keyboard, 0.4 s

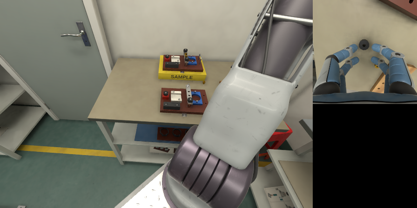R 391 509 493, 0 100 1, -31 -1 95, 33, tips 18 -24 147, 18 24 146, -18 23 146, -18 -24 146. Base. Camera 543, 0 74 67, 100 0 0

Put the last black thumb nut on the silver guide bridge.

> f12 q1
